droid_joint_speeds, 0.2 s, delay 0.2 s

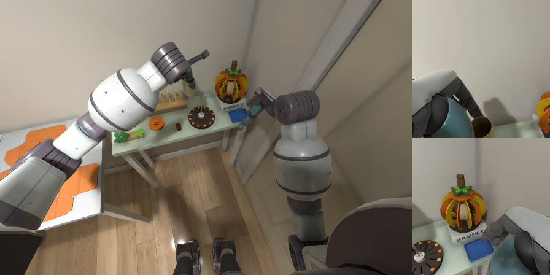R joints 10 13 1 133 15 -93 49, 537 -195 211, 12 46 -88, 88 -46 -12, 119, tips 21 -14 152, 30 130 154, 6 130 155. L joints 53 30 -52 115 16 -90 85, 687 30 263, 18 -28 -94, -92 -40 -6, 18, tips 21 -31 154, 23 -85 155, 9 -55 84. Torso joints 554. Base. Camera 115 -4 758, 51 -3 -86, -6 -100 0

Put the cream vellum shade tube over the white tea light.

[0.00, 0.00, 0.00, 0.00, 0.00, 0.00, 0.00, 0.00, 0.000, 0.000, 0.000, 0.000, 0.000, 0.000, 0.000, 0.000, 0.000, -0.03, -0.04, -0.05, -0.08, 0.00, 0.16, -0.11, 0.97, 0.000, 0.000, 0.000, 0.000, 0.000, 0.000, 0.000, 0.000, 0.000, 0.000, 0.000, 0.000, 0.00]
